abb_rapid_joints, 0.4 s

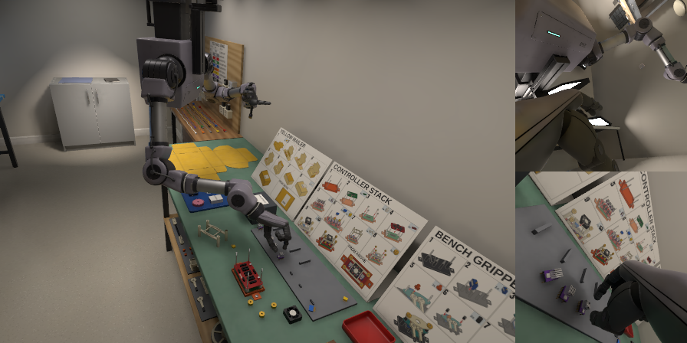R joints 2 24 90 16 -38 -26, 540 -463 57, 31 -39 -87, 91 37 16, 8, tips 15 29 124, 22 62 126, 5 44 74, -11 40 66, -27 38 60. L joints -11 53 138 158 -36 -166, 358 107 416, 74 -64 18, 66 65 -39, 96, tips 15 12 123, 26 -105 124, 5 -106 125, -16 -106 122, -40 -102 103. Torso joints 538. Base. Camera 535 -1269 727, -10 89 -44, 99 15 7
T_ROB_R: MoveAbsJ [1.5,24.1,89.9,16.1,-38.4,-26.2], vmax, fine, tool0;
T_ROB_R: g_MoveTo 8.4;
T_ROB_R: Set_thumb [15.1,29.5,124.2];
T_ROB_R: Set_index [21.8,62.2,125.6];
T_ROB_R: Set_middle [5.0,43.6,74.4];
T_ROB_R: Set_ring [-11.3,40.0,66.3];
T_ROB_R: Set_little [-27.0,37.6,60.0];
T_ROB_L: MoveAbsJ [-11.0,52.7,138.4,158.2,-36.3,-166.3], vmax, fine, tool0;
T_ROB_L: g_MoveTo 96.0;
T_ROB_L: Set_thumb [15.1,12.0,123.1];
T_ROB_L: Set_index [25.9,-105.5,124.4];
T_ROB_L: Set_middle [5.0,-106.2,125.3];
T_ROB_L: Set_ring [-16.1,-106.3,121.7];
T_ROB_L: Set_little [-39.7,-102.1,103.2];
Set_torso [537.9];
Set_base [0.0,0.0,0.0];

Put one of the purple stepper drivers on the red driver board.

T_ROB_R: MoveAbsJ [2.6,23.4,86.0,19.7,-35.6,-31.6], vmax, fine, tool0;
T_ROB_R: g_MoveTo 5.7;
T_ROB_R: Set_thumb [15.2,33.2,124.3];
T_ROB_R: Set_index [21.9,59.0,125.7];
T_ROB_R: Set_middle [5.0,43.6,74.9];
T_ROB_R: Set_ring [-11.3,40.2,66.5];
T_ROB_R: Set_little [-27.0,37.6,60.3];
T_ROB_L: MoveAbsJ [-11.0,52.7,138.4,158.1,-36.3,-166.2], vmax, fine, tool0;
T_ROB_L: Set_thumb [15.0,12.0,123.1];
T_ROB_L: Set_index [25.9,-105.4,124.4];
